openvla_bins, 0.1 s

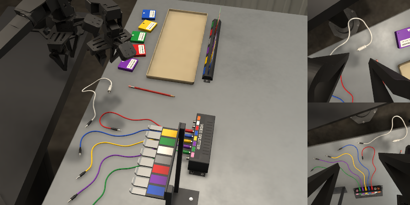R -243 -121 1156, 5 76 64, 14 -64 75, 66. L -156 -135 1347, -16 65 75, 77 -39 50, 34. Camera 1818, 2 -73 -69

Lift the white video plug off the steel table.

128 128 128 128 128 128 255 129 134 129 129 136 139 132
